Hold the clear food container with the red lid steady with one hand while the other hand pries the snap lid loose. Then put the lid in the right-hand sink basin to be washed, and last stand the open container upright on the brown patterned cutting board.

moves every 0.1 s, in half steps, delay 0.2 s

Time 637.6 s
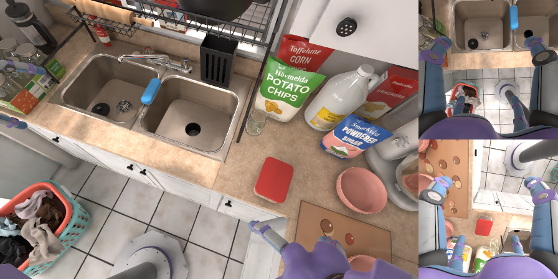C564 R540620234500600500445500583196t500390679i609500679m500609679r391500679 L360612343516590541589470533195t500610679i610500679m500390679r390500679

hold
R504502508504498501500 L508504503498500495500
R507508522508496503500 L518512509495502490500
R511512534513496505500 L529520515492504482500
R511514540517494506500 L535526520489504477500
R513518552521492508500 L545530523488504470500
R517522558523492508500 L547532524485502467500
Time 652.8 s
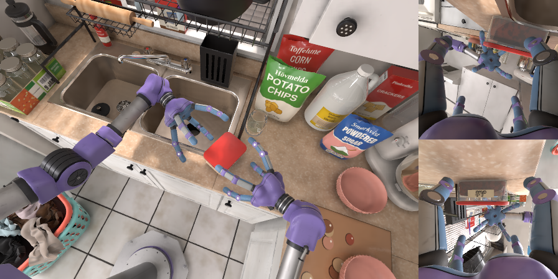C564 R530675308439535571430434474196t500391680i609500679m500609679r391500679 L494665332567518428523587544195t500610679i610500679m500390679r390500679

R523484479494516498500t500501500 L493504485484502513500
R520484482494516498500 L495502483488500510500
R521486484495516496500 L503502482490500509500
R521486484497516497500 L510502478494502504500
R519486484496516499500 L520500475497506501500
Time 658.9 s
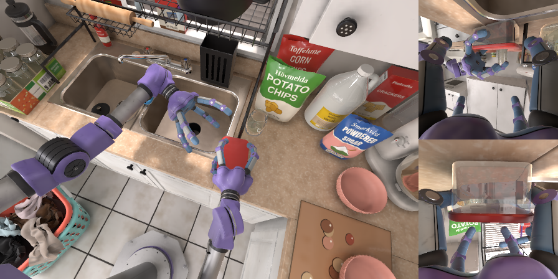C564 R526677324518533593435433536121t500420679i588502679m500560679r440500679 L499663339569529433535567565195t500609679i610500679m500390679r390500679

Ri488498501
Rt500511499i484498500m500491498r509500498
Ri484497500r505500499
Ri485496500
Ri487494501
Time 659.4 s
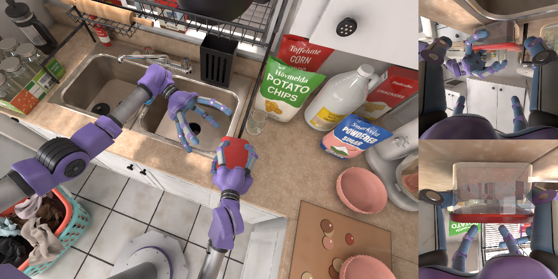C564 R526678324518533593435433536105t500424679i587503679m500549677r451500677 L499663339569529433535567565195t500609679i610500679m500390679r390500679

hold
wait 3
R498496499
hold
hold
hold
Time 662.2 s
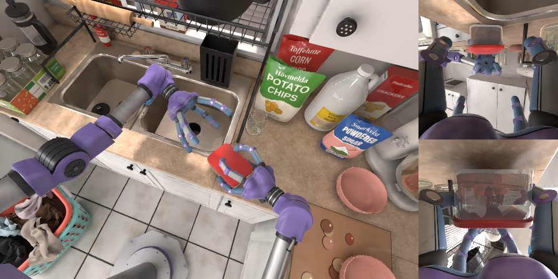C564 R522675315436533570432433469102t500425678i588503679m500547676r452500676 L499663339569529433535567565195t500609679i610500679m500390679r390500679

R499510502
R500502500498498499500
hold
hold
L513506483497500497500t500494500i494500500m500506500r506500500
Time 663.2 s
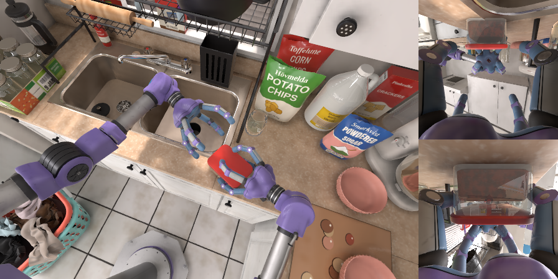C564 R522678315433533567434433466102t500425678i588503679m500547676r452500676 L506666330568521430540569560173t500597679i596500679m500404679r404500679

L529508468t500494500i489500500m500511500r511500500
L524504475498500499500t500493500i489500500m500511500r511500500
L516502485t500492500i501501500m500511500r511500500
L507500494t500504500m500511500r511500500
Lm500512500r512500500
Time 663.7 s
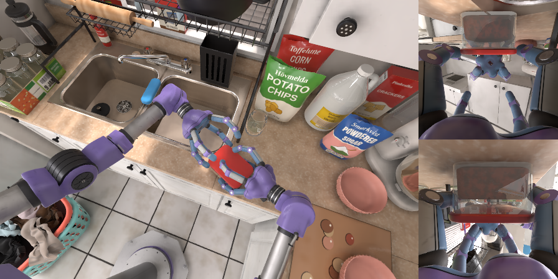C564 R522678315433534567433433467103t500425678i588503678m500547676r452500676 L512667323568519429541570559148t500589679i587497678m500421679r421500679

Lm500512500r512500500
Lm500512500r512500500
Lt500490500i494502501m500501500r501500500
Lt500486500i489501501m500503499r503500499
Lt500484500i484501501m500506498r506500498
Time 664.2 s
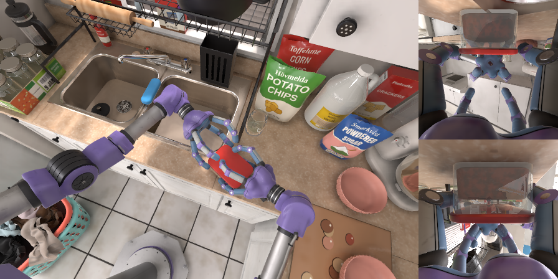C564 R522678315433533567433433466103t500425678i588503678m500547676r452500676 L512668322568519429541570559136t500593679i590499678m500437679r437500679

Lt500488500i483504501
R500500500
L503494499502500501500t500491501i486508501
L503488499503500503500
L503484497503500503500
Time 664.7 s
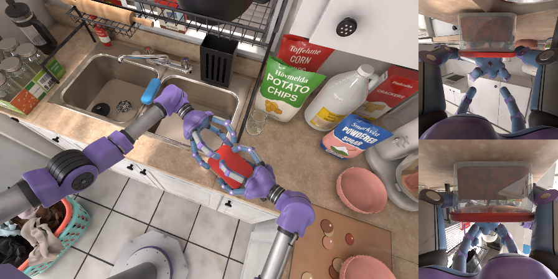C564 R522678315433533567434433466101t500426678i588503678m500547676r452500676 L513667322568520429541569559125t500587678i588494679m500442677r442500677

L503484497503500503500
L503484499505500504500
Ri486491501 L503484499
L501490498504500501500
hold
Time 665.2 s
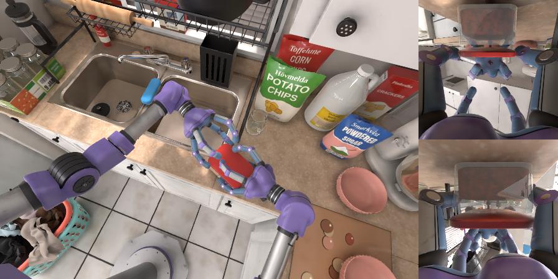C564 R522678315433533567434433466102t500426678i587504678m500547676r452500676 L513664322567524430539569561125t500587679i588495679m500442677r442500677

hold
hold
L484498515
L468494535
L453490551
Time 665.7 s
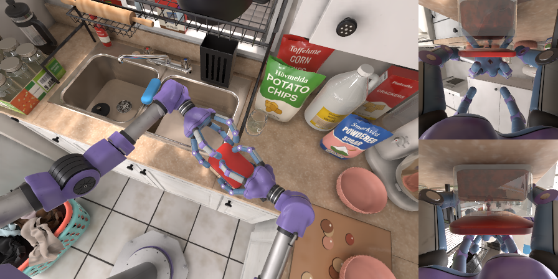C564 R522678315433533567434433466102t500425678i588503678m500547676r452500676 L513663322567525430539568562125t500587679i588494679m500442677r442500677

L449486558500498500500
L445480569502494501500
L443476579501490503500
L448470587503484503500t501490500i486509501
L456470590505476504500
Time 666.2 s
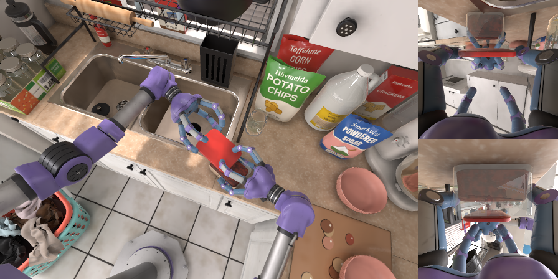C564 R522678315433533567433433466102t500425678i588503678m500547676r452500676 L499659340570526433536568564125t500587679i588494679m500442677r442500677

L462474590505472508500
L470484587504468512500
L481498574503466514500
L488516562502466518500
L496532550501468520500
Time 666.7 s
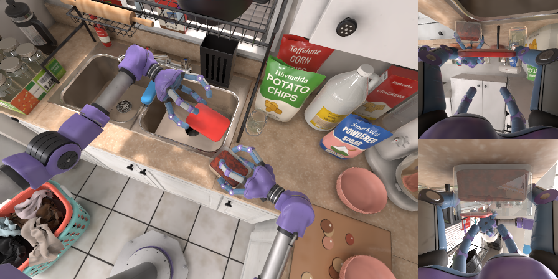C564 R522678315433533567433433466102t500425678i588503678m500547676r452500676 L490654363582535454512567573124t500586678i588494679m500442677r442500677

L502540546499468519500
L504548540499466519500
L506552536499466519500
L507556533501466520500
L508556531501466520500
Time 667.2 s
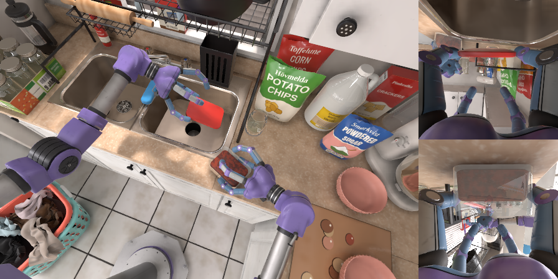C564 R522678315433533567433433466102t500425678i588503678m500547676r452500676 L490663375584548476482567572124t500586678i588494679m500442677r442500677

L509558527502466518500t501491501i486510501
L510558525502466518500
L509560522502466518500
L509560521502466518500
L508562520502468518500
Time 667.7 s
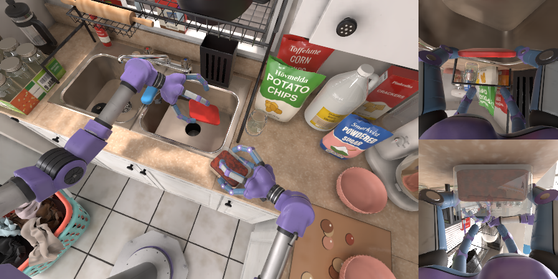C564 R522678315433533567434433466102t500425678i588503678m500547676r452500676 L491680385577563503448561560124t500586679i588494679m500442677r442500677

L508558520502468518500
L506558519503470516500
L505560517501472513500
L503564514501474513500
L501568509504476512500
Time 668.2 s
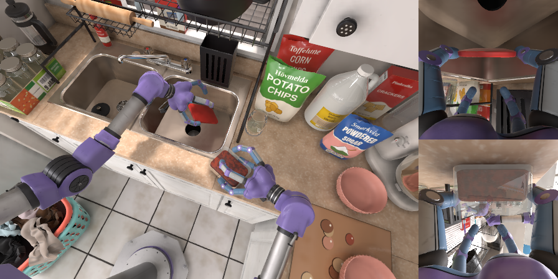C564 R522678315433533567433433466102t500425678i588503678m500547676r452500676 L492695391565573521428552545124t500586679i588494679m500442677r442500677

L497570501504484508500
L493570495502490505500
L488564491
L487556489
L486552491
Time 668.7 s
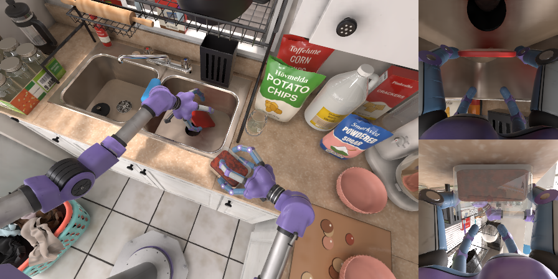C564 R522678315433533567434433466102t500425678i588503678m500547676r452500676 L490714393556577532418546534124t500586679i588494679m500442677r442500677

L486548491
L488540491
L489538494
L491534495
L493526495
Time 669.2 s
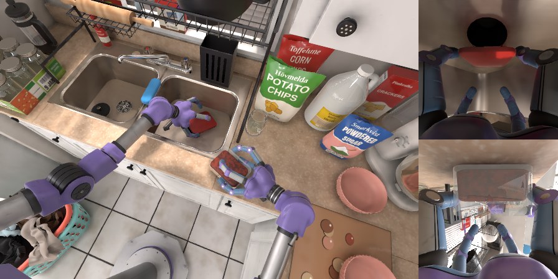C564 R522678315433533567433433466102t500425678i588503678m500547676r452500676 L487725391556577532418546534124t500586679i588494679m500442677r442500677

L495514496
hold
Ri485492501
hold
R500496500 Lt501493500i490508501
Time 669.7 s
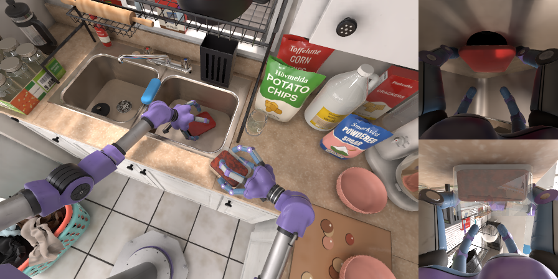C564 R522678315433533567434433466102t500425678i588503679m500547676r452500676 L486729390556577532418546534124t500586679i588494679m500442677r442500677

R504484500500504500500 Lt500498500i497503500
R508470501500510500500 Lt500501500i501500500m500499500r499500500
R514470503500518500500 L500498500t500503500i503500500m500496500r496500500
R518478504500524500500 Lt500505500i505500500m500494500r494500500
R525486503500530500500 L500496500t500513499i516504500m500471501r471500501
R529488502500536500500 Lt500515500i520505500m500464502r465500502
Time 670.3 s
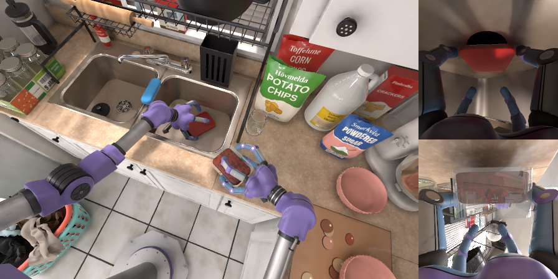C564 R525673316442533574430433475102t500425678i588502679m500547676r452500676 L486729390556577532418546534130t500590679i591494678m500439677r439500677

R531490503500538500500 Lt500509501i513505500m500468501r468500501
R532490501500538500500 L500502500t500502501
R532490499500538500500 Lt500503499i503505499m500493499r493500499
R533492497500540500500 L499504497t500504499i503505499
R536492496500540500500 Lt500504499i503505499
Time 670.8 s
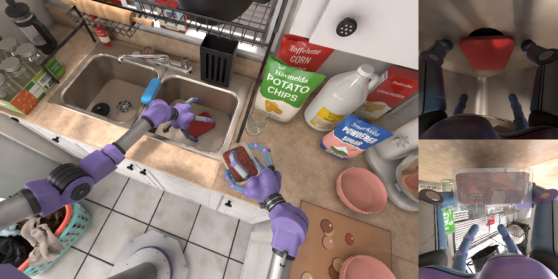C564 R534670317469534589425434499102t500425678i588502679m500547676r452500676 L486728390556577532418546533181t500602679i606497679m500402679r402500679

R537492492500538500500 L498500499t500503499i503505499r499500500
R538492491500536500500 L498484499t500498500i498503499
R536492488502536501500 L496460499503500499500t500495500i496501499
R538494484502534501500 L494438498t500494501i495498500
R541496481500534500500 L489426496501500496500i495498500
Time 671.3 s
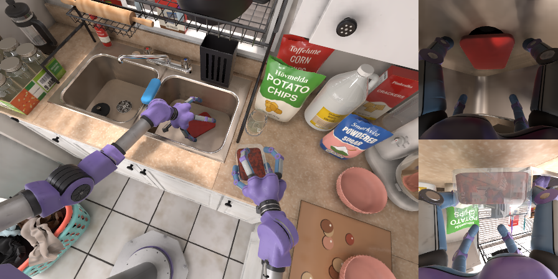C564 R544669316498534594429434522102t500425678i588502679m500547676r452500676 L486725390556577532418546534184t500604678i606502679m500400679r400500679

R544496480500536500500t501509500i485495501 L481416493502500494500t500497501i495499501m500505501r506500501
R545498476500538500500 L473408488502502494500t500501500i499500500m500501500r501500500
R547500471500538500500 L470404484502502494500t500501500i499500500m500499500r499500500
R548500469499538497500 L468406484502502494500t500501500
R549498465499540497500 L468412482503500492500
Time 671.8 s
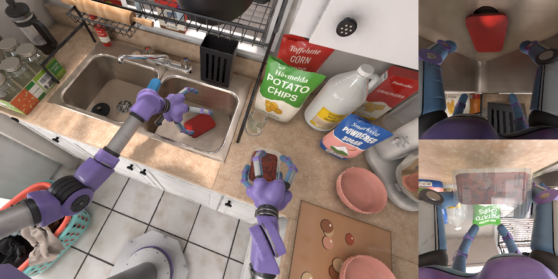C564 R557668309530533589441433545102t500425679i588502679m500547676r452500676 L480701388559573534420548535178t500600679i600500679m500402679r402500679

R549498461500542500500 L468418482503500492500t500499500
R550500457500542500500 L473428481502500494500
R548502456500540500500 L476436485503502497500
R549502454500540500500 L480446486503502497500
R548502452498540499500 L481452487501500496500
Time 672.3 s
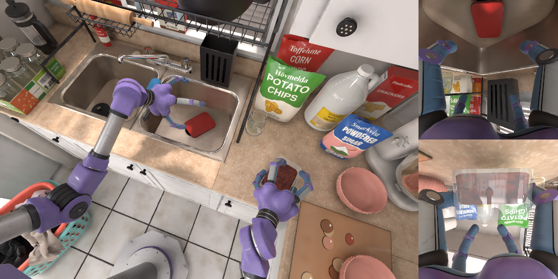C564 R571668298559533574459433563102t500425679i589502679m500547676r452500676 L473680383563569536422551537179t500599679i599500679m500400679r400500679

R548502452498542499500 L485462490
R549502450500542500500 L488472491501500498500
R547504449500542500500 L493484495
R547504447498540499500
R547506449498540499500
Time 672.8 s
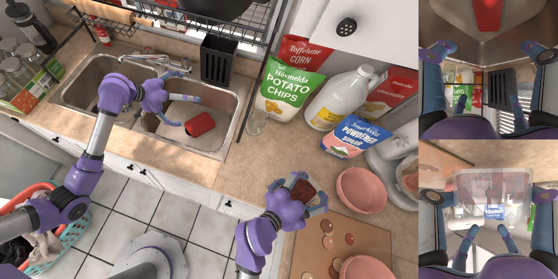C564 R584669284581533549484433573102t500425679i589502679m500547676r452500676 L469671380564567538423553537179t500599679i599500679m500400679r400500679

R547504449498540499500
R542506450498540499500
R542506451498538499500i484496501
R538508454500536500500
R535506458500534500500
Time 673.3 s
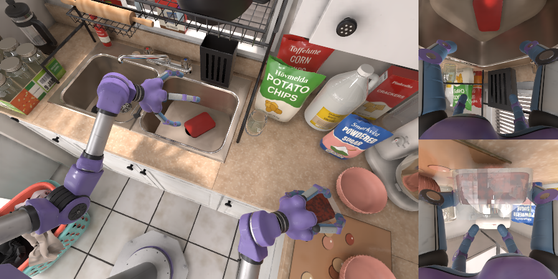C564 R596670270593533519509434574102t500425679i589502679m500547676r452500676 L469671380564567537423553537179t500599679i599500679m500400679r400500679

R531506462498530499500
R528506465498526499500
R524508470499524502500
R522508474499520502500
R517512478500516500500
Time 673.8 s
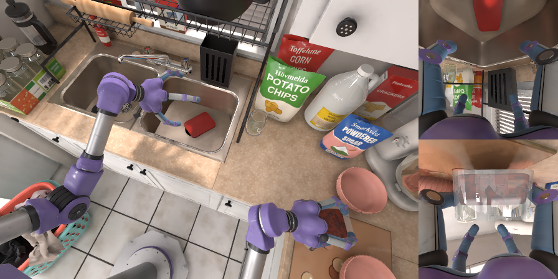C564 R605672260594533495527433570102t500425679i588503679m500547676r452500676 L469671380564567537423553537179t500599679i599500679m500400679r400500679

R513518481498514499500
R509520488498510499500
R504518495
R501510498500502500500
hold
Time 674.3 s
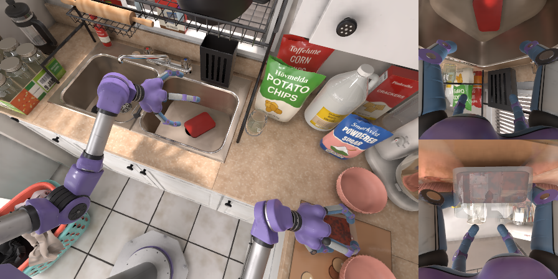C564 R608676256593532485534434567102t500425679i588503679m500547676r452500676 L469671380564567537423553537179t500599679i599500679m500400679r400500679

R500500500
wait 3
R501500498t500504500i493497501
Rt500499500i500499500
Rt500498500i502500500m500502500r498500500
Rt500496500i504499500m500505500r495500500
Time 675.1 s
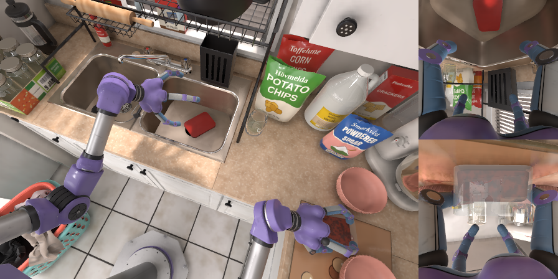C564 R608677256593532485534434567102t500425679i587505679m500547676r452500676 L469671380564567537423553537179t500599679i599500679m500400679r400500679

Rt500490500i510498500m500518501r482500501
Rt500479500i518496501m500541503r460500503
Ri519497499m500541502r460500502
Rt500491499i511498499m500530500r471500500
Rt500499500i503498499m500513499r487500499
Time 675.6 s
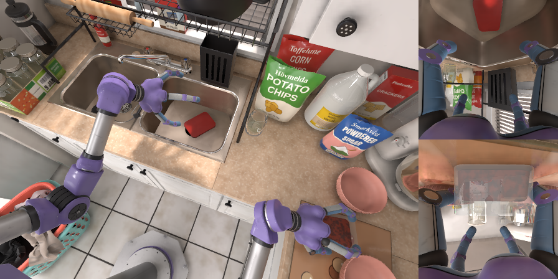C564 R608677256593532485534434567147t500408679i604502679m500574679r425500680 L469671380564567537423553537179t500599679i599500679m500400679r400500679

Rt500501500m500505500
Ri503497499m500502500r498500500
hold
R493496502i504497499
R484484503
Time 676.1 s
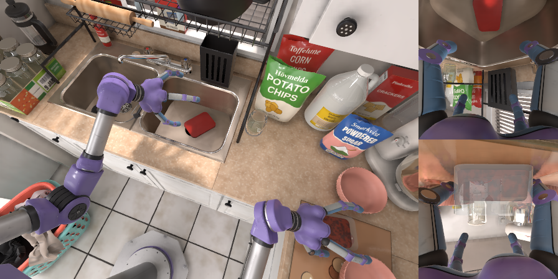C564 R608677256593532485534433567172t500404679i606502680m500595679r405500679 L469671380564567537423553537179t500599679i599500679m500400679r400500679

R473470505i504497498
R466460506i499500499
R456454509i494501500
R449450511i491501501
R447452510i490501501
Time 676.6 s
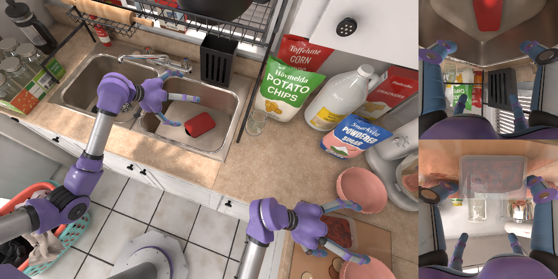C564 R602670257593533485534434567172t500404679i608499678m500595679r405500679 L469671380564567537423553537179t500599679i599500679m500400679r400500679

R450456509i492501500
R455464507
R461468507i498500500
R468474505
R475478505
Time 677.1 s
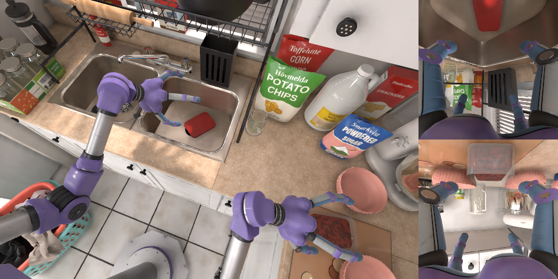C564 R588659259593533485534434567172t500404679i596500679m500595679r405500679 L469671380564567537423553537179t500599679i599500679m500400679r400500679

R483486505
R493494502
hold
hold
R500500500
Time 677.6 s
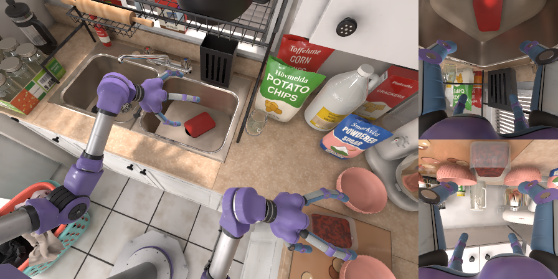C564 R583655260593533485534434567172t500404679i596500679m500595679r405500679 L469671380564567537423553537179t500599679i599500679m500400679r400500679

hold
hold
R500502500
hold
hold
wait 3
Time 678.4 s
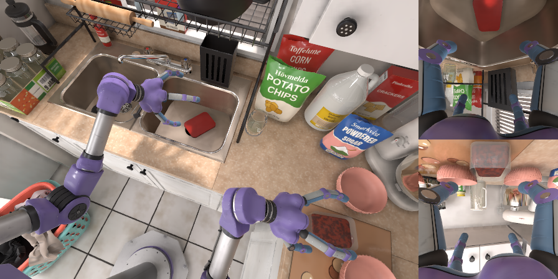C564 R584655260593532485534434567172t500404679i596500679m500595679r405500679 L469671380564567537423553537179t500599679i599500679m500400679r400500679

hold
hold
hold
hold
hold
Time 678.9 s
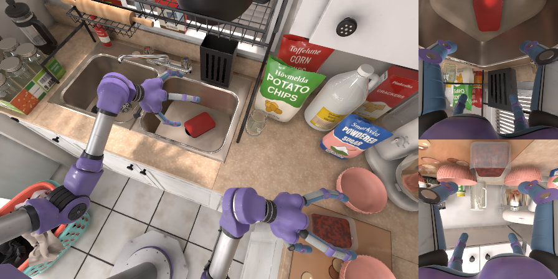C564 R583655260593532485534434567172t500404679i596500679m500595679r405500679 L469671380564567537423553537179t500599679i599500679m500400679r400500679

done
